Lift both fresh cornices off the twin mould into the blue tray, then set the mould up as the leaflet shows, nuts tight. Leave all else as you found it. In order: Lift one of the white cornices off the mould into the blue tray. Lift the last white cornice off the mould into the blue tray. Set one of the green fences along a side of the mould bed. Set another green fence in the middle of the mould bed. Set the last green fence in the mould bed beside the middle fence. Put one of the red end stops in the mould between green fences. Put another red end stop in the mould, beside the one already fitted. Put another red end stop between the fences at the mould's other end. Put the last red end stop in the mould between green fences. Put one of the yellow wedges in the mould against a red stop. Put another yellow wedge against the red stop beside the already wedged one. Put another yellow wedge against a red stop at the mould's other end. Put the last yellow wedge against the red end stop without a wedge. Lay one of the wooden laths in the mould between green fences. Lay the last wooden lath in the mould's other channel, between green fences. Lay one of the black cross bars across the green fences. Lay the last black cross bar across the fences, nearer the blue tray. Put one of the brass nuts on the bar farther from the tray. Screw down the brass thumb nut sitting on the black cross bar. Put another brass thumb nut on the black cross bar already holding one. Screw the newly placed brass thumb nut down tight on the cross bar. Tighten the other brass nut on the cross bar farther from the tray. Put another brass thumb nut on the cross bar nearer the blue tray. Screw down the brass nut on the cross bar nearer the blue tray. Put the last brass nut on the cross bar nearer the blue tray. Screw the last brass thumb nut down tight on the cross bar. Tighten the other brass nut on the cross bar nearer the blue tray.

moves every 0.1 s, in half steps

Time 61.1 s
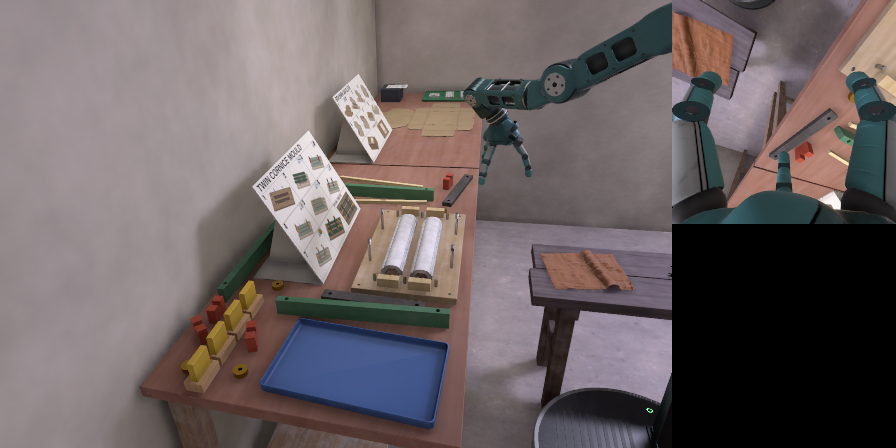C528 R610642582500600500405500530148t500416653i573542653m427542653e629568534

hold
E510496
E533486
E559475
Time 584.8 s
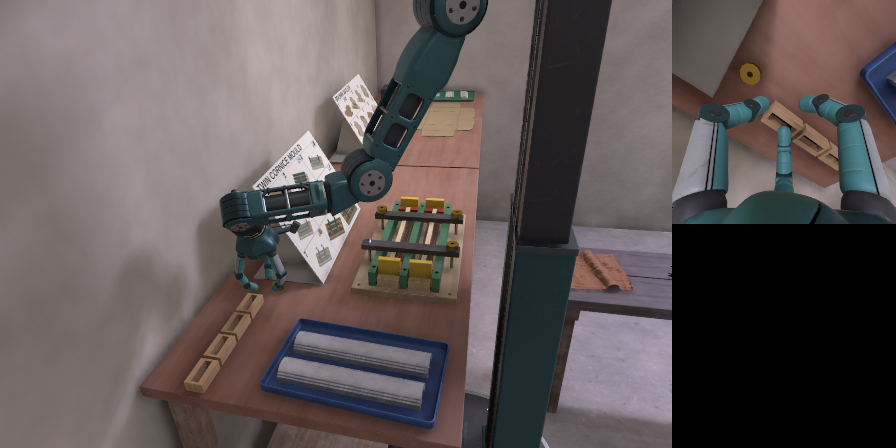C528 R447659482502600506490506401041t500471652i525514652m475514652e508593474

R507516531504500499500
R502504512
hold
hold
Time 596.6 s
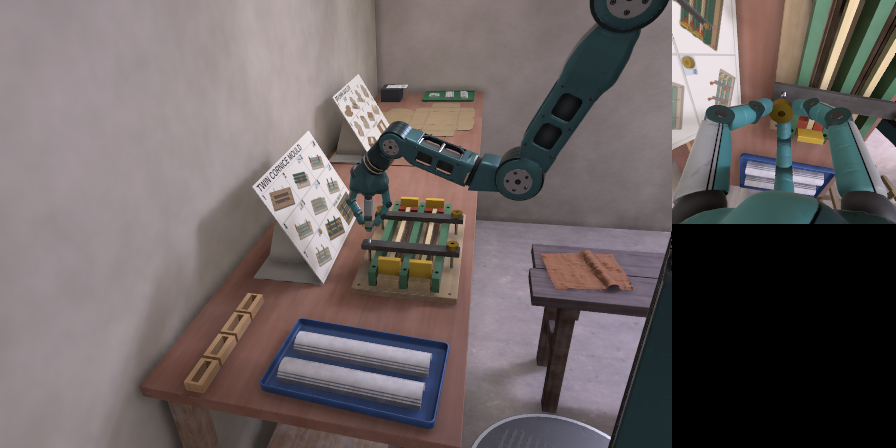C528 R510641514496600505580506440023t500476652i516509653m486508653e585597473

R501510502495500497500
R500514500
R500520500
R500522500
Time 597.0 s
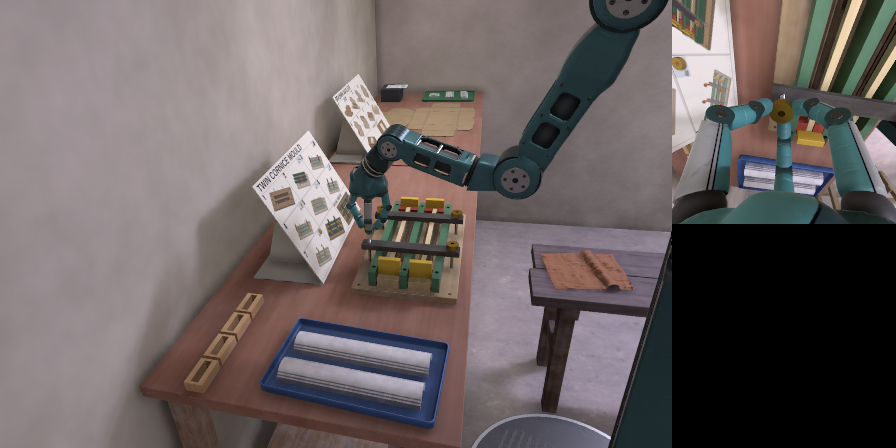C528 R510644514498600502580503440023t500476652i516509653m486508653e584597473

R500522500
R500520500
R500516500
R500510500
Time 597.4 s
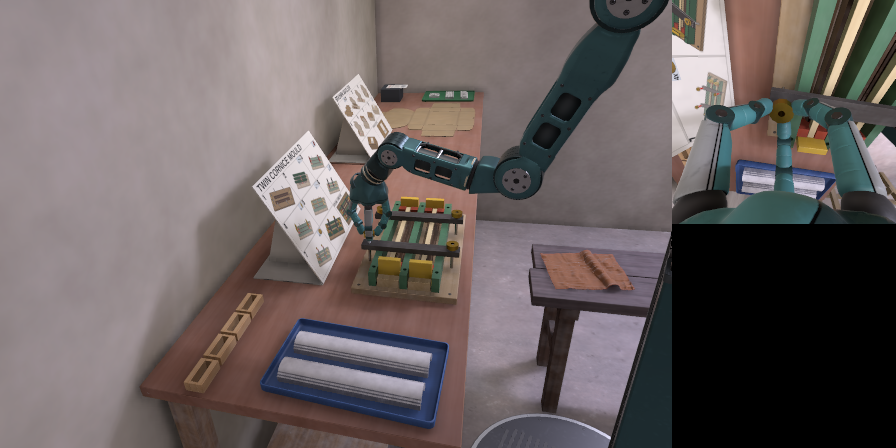C528 R510649514498600502580503440023t500476652i516509653m486508653e584597473

R500506500
R500504500
hold
R500502500
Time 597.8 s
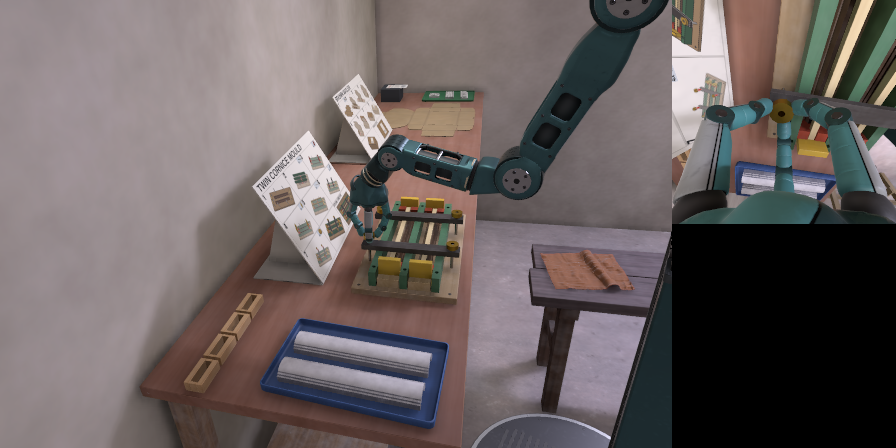C528 R510650514498600502580503440023t500476652i516509653m486508653e585597473

R500500500
hold
hold
R500504500
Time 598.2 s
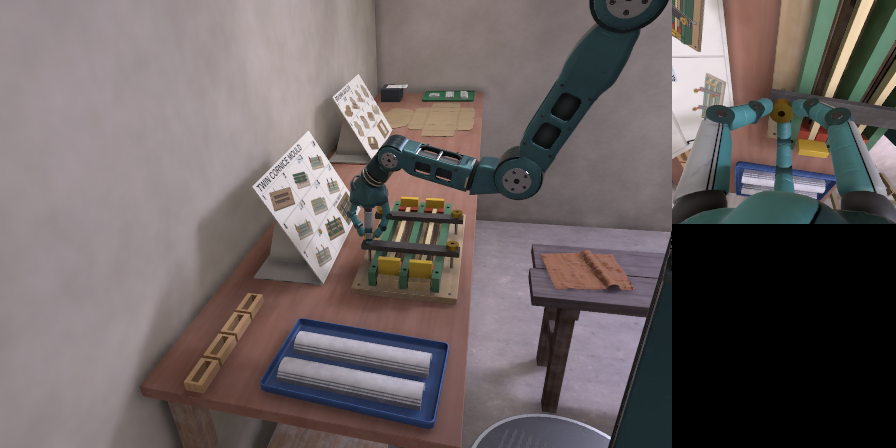C528 R510650514498600502580503440023t500476652i516509653m486508653e585597473

R500508500
R500508500
R500504500
hold
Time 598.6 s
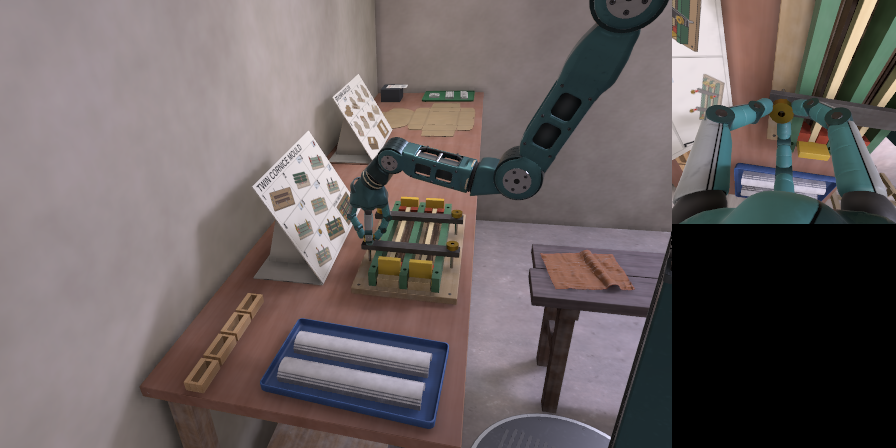C528 R510651514498600502580503440023t500476652i516509653m485508653e585597473

hold
Rt500501500i499500500m500500499
R500502500t500501500m501500500
R500502503499500498500t500499500i501500500m499500500
Rt500499500i501501500m499501500
R498502504497500497500t500498500i502501500m498501500
R495502504t500497500i503502500m498501500
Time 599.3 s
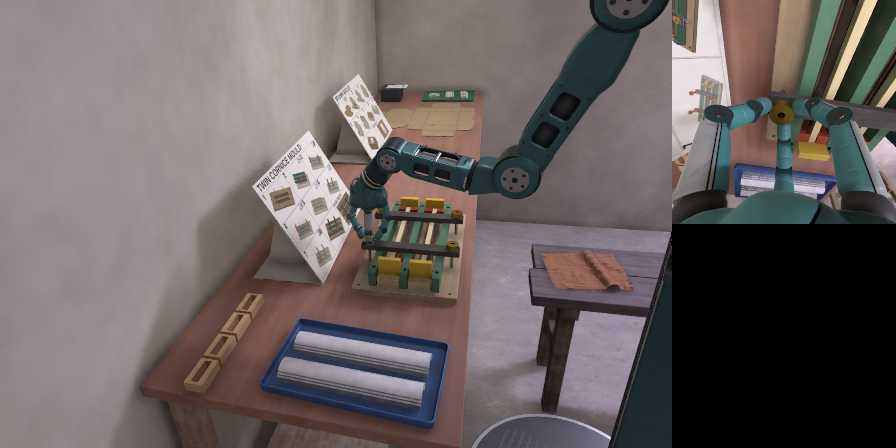C528 R510652514499600501580501440028t500474653i518511654m483510654e584597474

R495500504497500497500t500494499i507504499m491505499
R497500503t500496500m490506498
Rt500499500m492505498
Rt500502500m497502500
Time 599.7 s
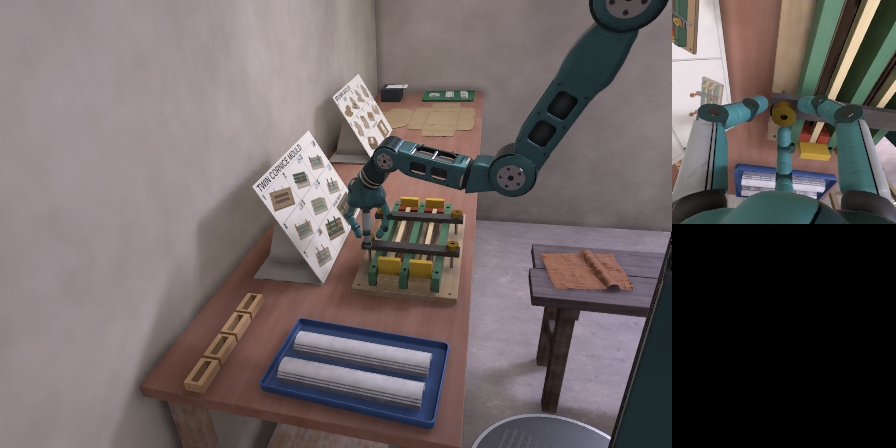C528 R509652515500600500580500440042t500470653i524514653m474515652e582596475

Rm501500500
hold
Rt500502500i497498500m502499500
R500500500500502500500t500508500i492496500m506497500
Rt500512500i490494500m510494500
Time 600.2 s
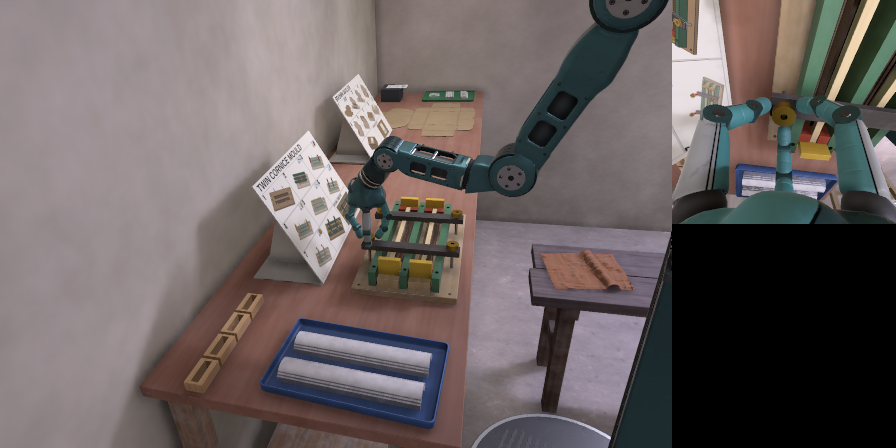C528 R509652515500600500579500439033t500476652i521512653m477513652e582596475

R500500500500504500500i495497500m510494500
R500500500500508500500t500505500m504497500
R500500500500516500500t500506498i491495496m507496497
R500502500500528500500t500516491i478487487m519489488
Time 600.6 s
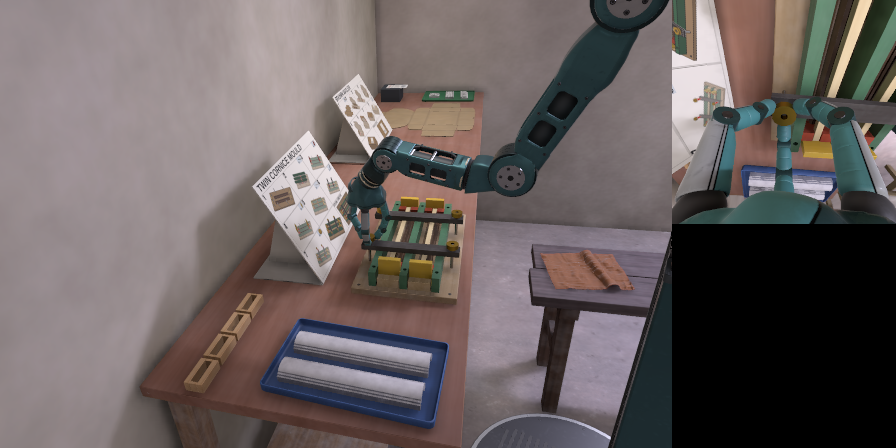C528 R509652515500600500574500433025t500480653i518510653m482511653e582596474

R502502499500558500500t500521489i473485483m524486484
R502500499500586500500t500519490i476486485m523487486
R500500500500600500500t500522488i474485483m525486484
R500500500500602500500t500524486i471483480m527484481
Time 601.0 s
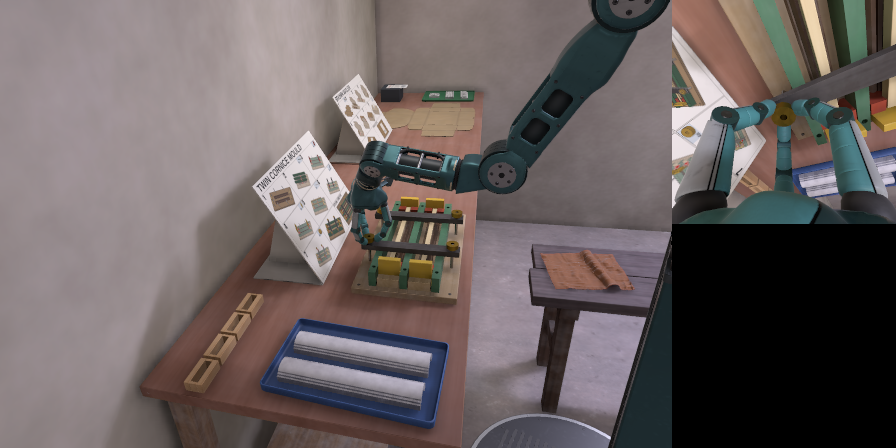C528 R509652515500600500524500403022t500481652i516510652m483510652e576593474

R500498500500604500500t500527484i468481476m531482477
R500498500500604500500t500530482i466480473m533481474
R498498501500604500500t500530481i465480472m534480473
R500498500500602500500
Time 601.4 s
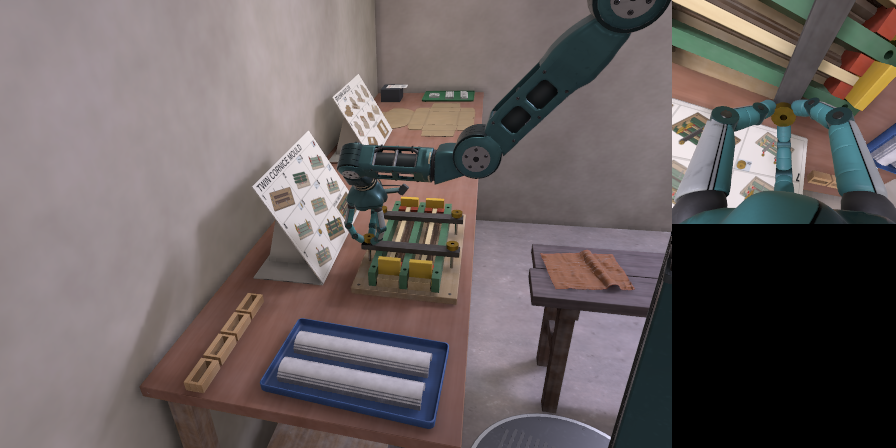C528 R509652515500600500452500412022t500481652i516509652m483510652e564585477

R500498500500602500500
R500498500500596500500
R501498502500564500500
hold
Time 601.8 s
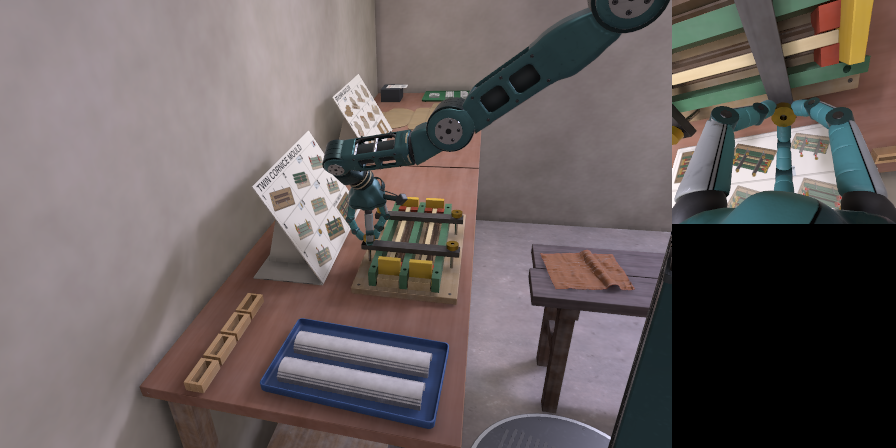C528 R509652515500600500413500450022t500481652i516509652m483510652e552573483

hold
hold
hold
R501498502500498500500t500523487i473483481m526484482
R500498500500496500500t500508496i490494495m510494495
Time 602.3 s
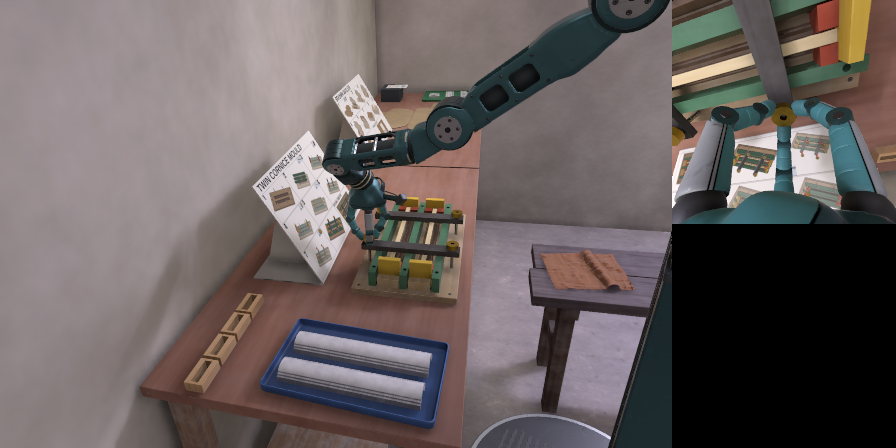C528 R509652515500600500414500450022t500481652i516509652m483510652e552572483

R500498500500490500500t500499500i500500501m499500500
R501498502500478500500t500499500i501500500
R500500500500446500500t500499500i501501500m499501500
R500502500500414500500t500498500i501501499m499501500
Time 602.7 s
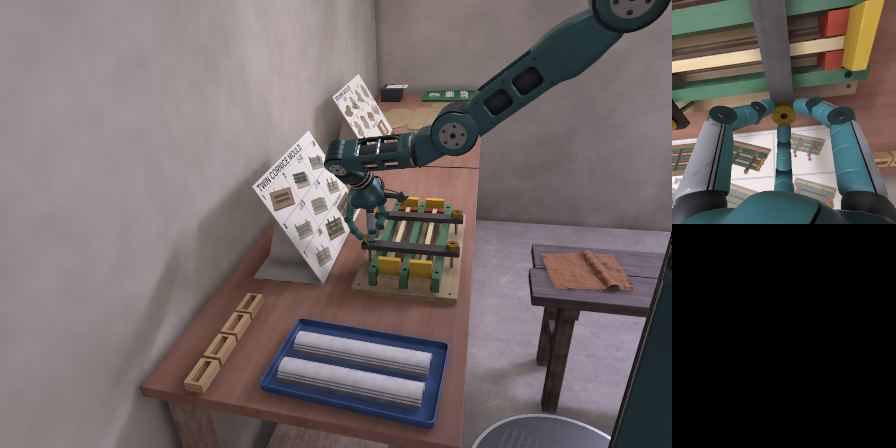C528 R509652515500600500424500435027t500478652i519511653m482511652e555576481

R502502499500396500500t500495500i504502499m496502500
R503500500500392500500t500495499i505503499
R502500499500392500500t500496500i504502500m497502500
R500500500500394500500t500499500i502501500
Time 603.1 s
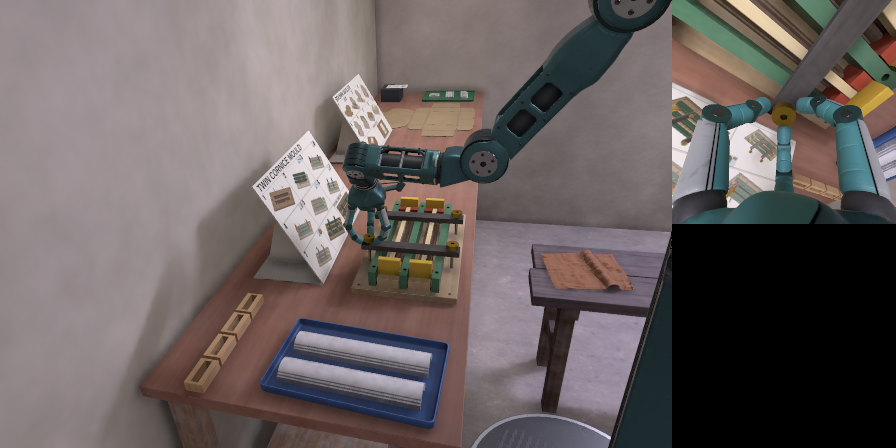C528 R509652515501600499490499401036t500473652i523513652m478513652e569589475

R501500502501394502500
R503500500500394503500
R503500500498394501500
R501500502500402500500
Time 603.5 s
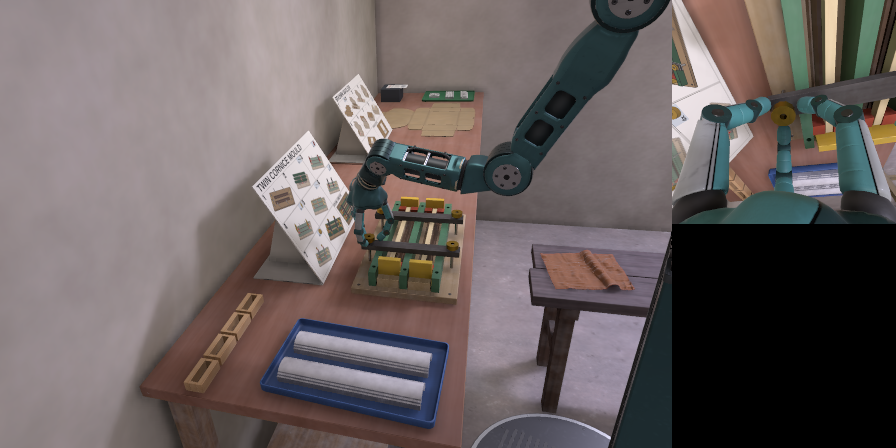C528 R509652514500600499561499421037t500473652i523513652m477513652e580595474

R500500503501436502500m499500500
R498500501501474502500
R500500500
hold
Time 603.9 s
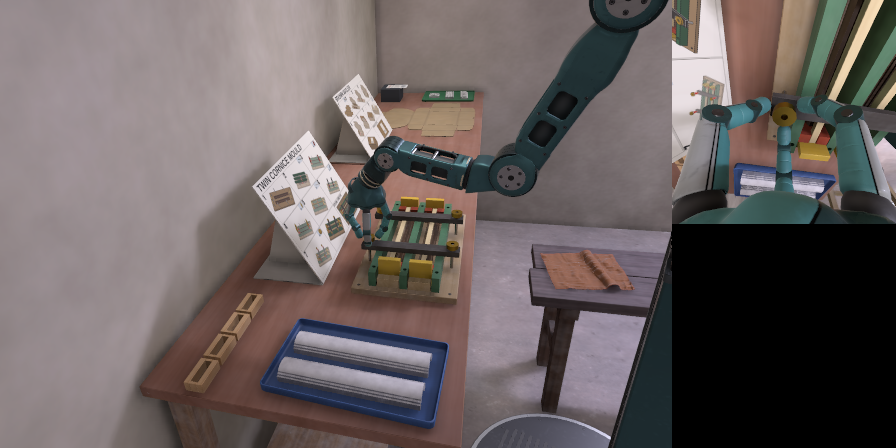C528 R509652515500600500581500441037t500473652i523513652m477513652e582596475

hold
hold
hold
R502502499
hold
